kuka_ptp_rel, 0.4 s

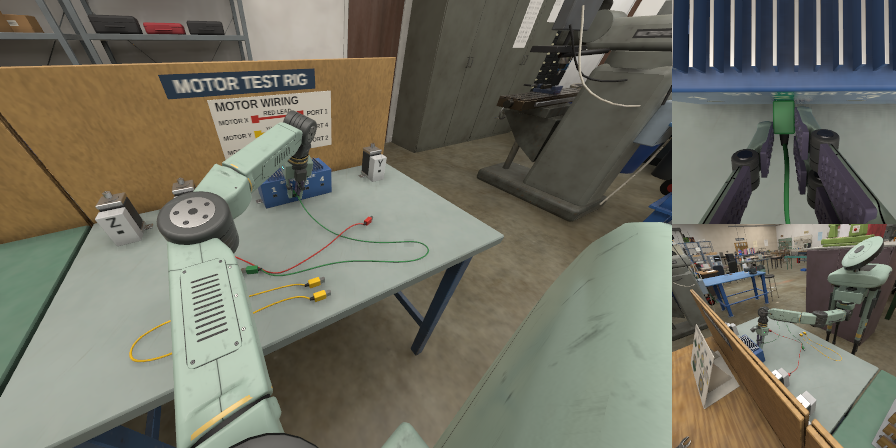R joints 3 105 89 58 96 88 -49, 853 -358 940, 35 -1 -94, -20 -98 -6, 17. Torso joints 599. Base. Camera 224 -53 1340, 62 -48 -62, -61 -79 0

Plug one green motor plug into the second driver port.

PTP_REL {A1 0.18, A2 0.04, A3 0.01, A4 -0.32, A5 -0.16, A6 0.34, A7 -0.04}
GRIP(27.9)
